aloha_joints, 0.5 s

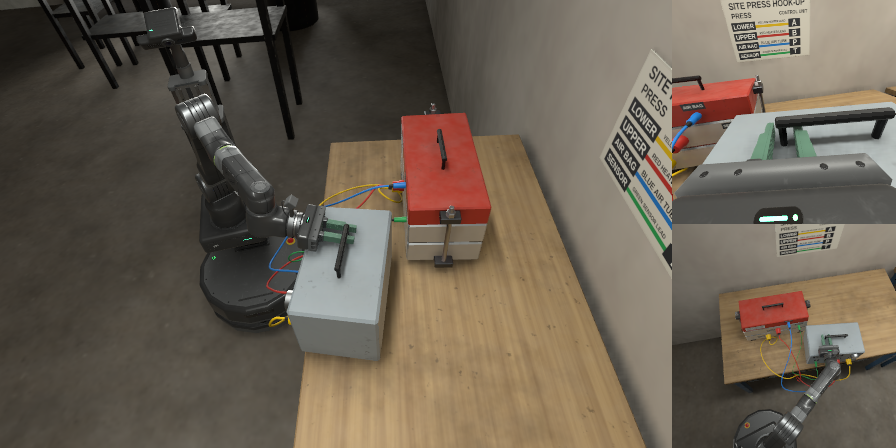R joints -23 34 57 78 45 -82, 660 413 1064, 37 92 -15, 93 -37 0, 26. Torso joints 252. Base. Camera 1297 327 1800, -68 6 -73, 20 98 -10
[-0.406, 0.590, 0.993, 1.367, 0.791, -1.433, 0.23, 0.252, 0.000, 0.000, 0.000]

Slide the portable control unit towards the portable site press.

[-0.404, 0.592, 0.991, 1.375, 0.795, -1.439, 0.00, 0.252, 0.000, 0.000, 0.000]
